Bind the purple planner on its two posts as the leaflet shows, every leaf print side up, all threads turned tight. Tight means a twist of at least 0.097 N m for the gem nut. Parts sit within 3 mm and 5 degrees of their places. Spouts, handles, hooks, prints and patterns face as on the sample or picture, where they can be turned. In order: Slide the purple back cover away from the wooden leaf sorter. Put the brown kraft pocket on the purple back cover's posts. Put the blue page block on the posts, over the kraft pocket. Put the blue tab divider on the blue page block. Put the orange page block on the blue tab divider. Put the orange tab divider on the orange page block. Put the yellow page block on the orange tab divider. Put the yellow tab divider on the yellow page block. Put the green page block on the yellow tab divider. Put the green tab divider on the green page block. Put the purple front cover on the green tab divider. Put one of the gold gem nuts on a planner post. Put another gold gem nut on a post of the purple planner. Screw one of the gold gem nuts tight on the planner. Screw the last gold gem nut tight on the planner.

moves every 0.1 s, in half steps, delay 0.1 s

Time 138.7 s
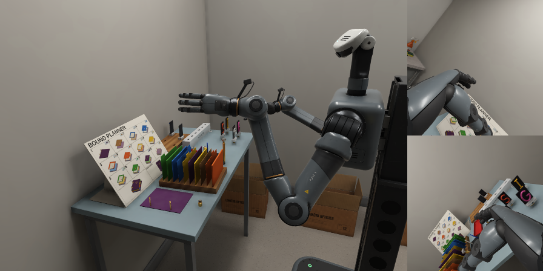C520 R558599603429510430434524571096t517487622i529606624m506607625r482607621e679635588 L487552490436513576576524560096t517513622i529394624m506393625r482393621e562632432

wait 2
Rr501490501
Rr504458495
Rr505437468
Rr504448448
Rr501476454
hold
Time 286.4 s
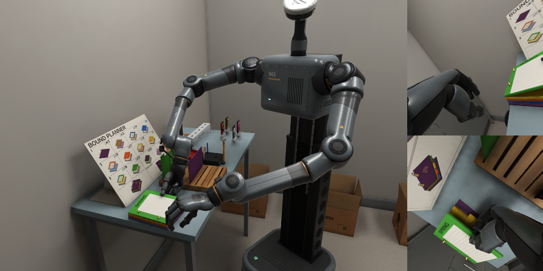C520 R449643479459527413509596526000t517540622i524555624m506555624r486543556e482557582 L468637431449586495583550525026t517474624i525432625m506432625r486432621e599592451

Rt500499500i500502500m500502500
Rt500499499i500502499m500502499
Rt500498500i500502500m500502500
Rt500495500i501506500m500506500r500499504
Rt500495501m500507501r500497506
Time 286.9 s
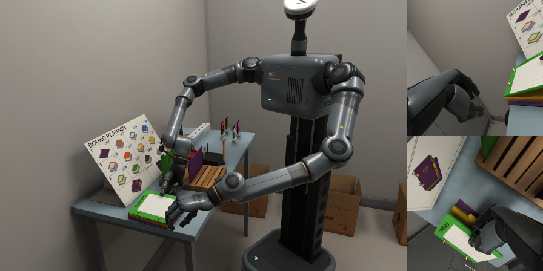C520 R449642479459527413509596525005t517536623i525558624m506557624r486543556e482557582 L468637431449586495583550525026t517474624i525432625m506432625r486432621e599592451

Ri500503501m500508501r500497507
Ri500501500r500499506
Rm500507501r500500504
Rm500508502r500500503
hold
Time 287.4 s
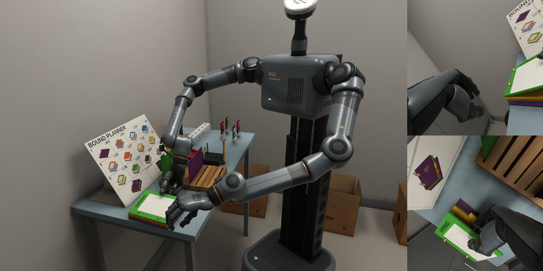C520 R449642478459526413509596525013t517531623i525563624m506560623r487540565e482557582 L468637431449586495583550525026t517474624i525432625m506432625r486432621e599592451

R500504502502500500500m500508503r500500501
R502504504508500497500m500509503
R502506504517500492500
R501506506525500488500
R505504511531500487500
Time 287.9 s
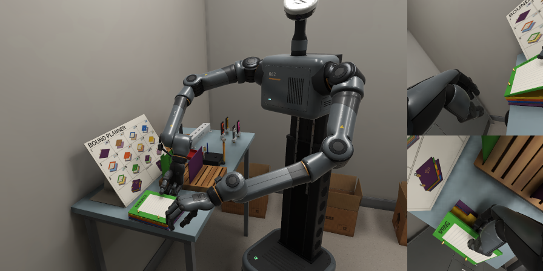C520 R449642479460535415512594533015t517531624i525563624m506563624r487540567e482556581 L468637431449586495583550525026t517474624i525432625m506432625r486432621e599592451

R507496513534500485500
R510492519536500483500i500499500m500502501
R508476519534498485500i500498500m500497499
R508460517531492491500i500499500m500494499
R505446515526486497500
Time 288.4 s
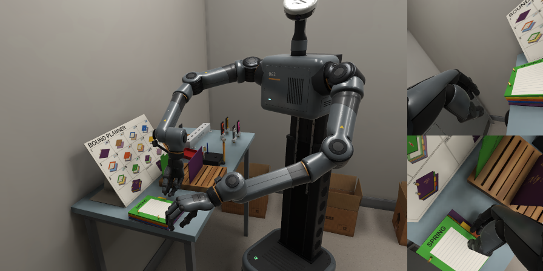C520 R452640484468564430523577560017t517531624i525562624m506567626r487540567e482552575 L468637431449586495583550525026t517474624i525432625m506432625r486432621e599592451

R501438510524478502500m500497499
R497438510521472506500
R497442512519468508500
R496446518519468508500t500504500i500496500m500496500
R496450524519468508500t501510497i500496499m500496498r500500499
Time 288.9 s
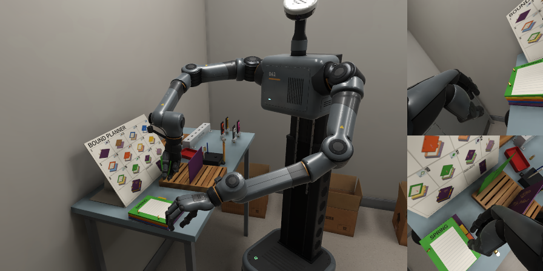C520 R452625488480577439504563578015t517531624i525562624m506563624r487540567e481542574 L468637431449586495583550525026t517474624i525432625m506432625r486432621e599592451

R495456528519468508500t500501500i500499500m500499500r500501500
R495462532519468508500t501505498i500498499m500498499e501460512
R494466538519468508500t502515495i499492498m500492498r500500498e500464516
R496468544519468508500t500499500i500501500m500501500r500499500
R495474550519468508500t501506498i500497499m500497499r500500499
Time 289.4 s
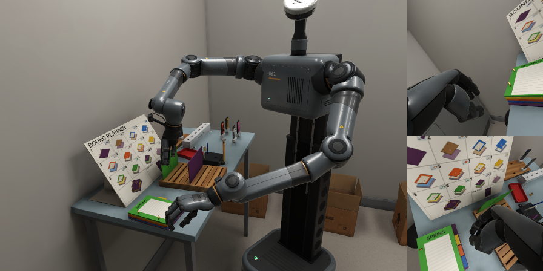C520 R452614497491586450475547585000t518544620i524556623m506555622r487541565e481532578 L468637431449586495583550525026t517474624i525432625m506432625r486432621e599592451

R495478552519468508500t499491503i500503501m500503502r500500501
R495482554519470508500t500501500i500499500m500498500
R494486558519470508500t501508497i500496499m500495498r500500498
R496490560519468508500t500496502i500501501m500501501r500500501
R496492560519468508500
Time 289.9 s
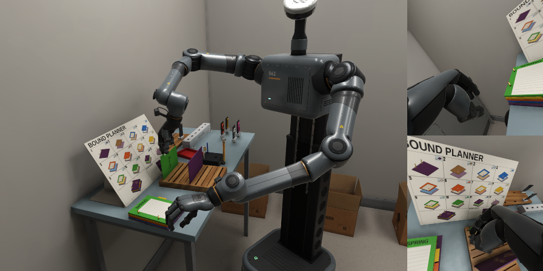C520 R450609512497593465447529580000t518544621i524556623m506554622r487540565e481526587 L468637431449586495583550525026t517474624i525432625m506432625r486432621e599592452

R496496560519468508500
R496500560519468508500
R496504558519468508500m500501500
R495506552519470508500
R497508546519470508500
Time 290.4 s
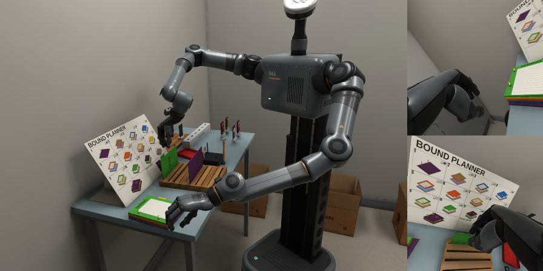C520 R449609529498598481423511563006t517536624i525558625m506558625r487540567e484522599 L468637431449586495583550525026t517474624i525432625m506432625r486432621e599592452

R498512542519468508500
R499514534519468508500
R499516528519470508500
R500516518517474508500
R501516510514478505500
